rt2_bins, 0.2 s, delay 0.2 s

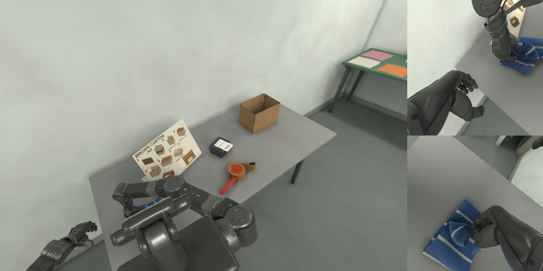R 476 95 845, -3 -58 -81, 4 81 -58, 0, tips 16 43 122, 20 59 125, 4 56 125, -12 52 122, -28 55 109. L 431 322 934, 9 -4 -99, -93 35 -10, 45, tips 15 -17 124, 21 -77 125, 4 -77 125, -13 -78 122, -27 -79 109. Base. Camera -190 -26 1876, 67 -32 -67, -49 -87 -8

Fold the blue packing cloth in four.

0 127 133 127 153 127 128 255 126 107 137 129 139 132 128 135 130 128 134 128 127 133 128 128 128 128 128 128 128 135 128 128 128 128 128 128 128 128 128 128 128 128 128 128 128 128 128 128
